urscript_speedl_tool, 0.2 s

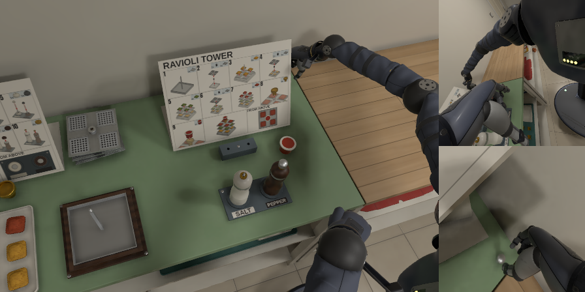R 335 959 913, 0 100 0, -69 0 73, 22, tips 15 21 125, 15 72 125, 6 44 74, -10 40 66, -21 39 59. L 309 728 208, 0 100 0, -69 0 -72, 72, tips 15 12 123, 15 -106 124, 6 -43 74, -10 -40 66, -21 -40 59. Base. Camera 1015, 6 85 52, 100 -7 0

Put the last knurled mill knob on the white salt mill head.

speedl(in_tool([0.000, 0.000, 0.000, 0.00, 0.00, 0.00]), a=5) # right
rq_move(198) # right
set_thumb([0.000, 0.000, 0.000]) # right
set_index([0.000, 0.000, 0.000]) # right
set_middle([0.000, 0.000, 0.000]) # right
set_ring([0.000, 0.000, 0.000]) # right
set_little([0.000, 0.000, 0.000]) # right
speedl(in_tool([0.000, 0.000, 0.000, 0.00, 0.00, 0.00]), a=5) # left
rq_move(64) # left
set_thumb([0.000, 0.000, 0.000]) # left
set_index([0.000, 0.000, 0.000]) # left
set_middle([0.000, 0.000, 0.000]) # left
set_ring([0.000, 0.000, 0.000]) # left
set_little([0.000, 0.000, 0.000]) # left
set_base([0.000, 0.000, 0.00])
